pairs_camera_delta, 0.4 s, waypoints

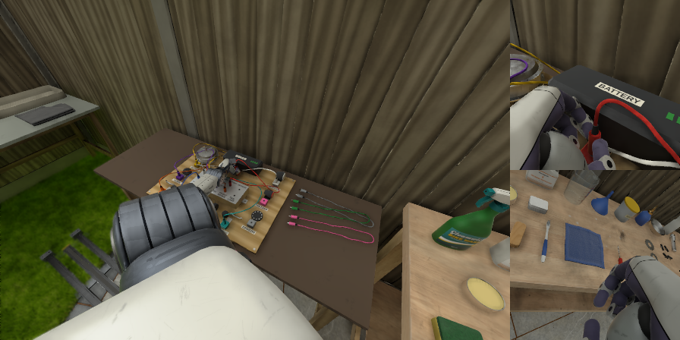R 538 468 24, 0 73 68, 85 -36 38, 6, tips 18 32 106, 18 62 108, 7 44 74, -10 40 66, -22 39 59. L -95 -2 1050, 57 26 78, 41 73 -55, 0, tips 25 -39 104, 18 -59 107, 7 -45 62, -10 -43 56, -22 -42 51. Base. Head 58 43. Camera 1558, 0 -73 -69

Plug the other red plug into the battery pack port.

R: position x=+0 y=-1 z=+1 rotation rx=+0.2 ry=-0.1 rz=+0.0 grip=+1 thumb thumb_x=+0 thumb_y=+0 thumb_z=+0 index index_x=+0 index_y=+0 index_z=+0 middle middle_x=+0 middle_y=+0 middle_z=+0 ring ring_x=+0 ring_y=+0 ring_z=+0 little little_x=+0 little_y=+0 little_z=+0 | L: position x=+0 y=+4 z=-2 rotation rx=-2.0 ry=+0.3 rz=-0.4 thumb thumb_x=-3 thumb_y=-24 thumb_z=-18 index index_x=+7 index_y=+26 index_z=-20 middle middle_x=+0 middle_y=+1 middle_z=+1 ring ring_x=+0 ring_y=+0 ring_z=+0 little little_x=+1 little_y=+1 little_z=+1 | base forward=+0 left=+0 turn_left=+0.0 | head pan=-0.1 tilt=+0.0
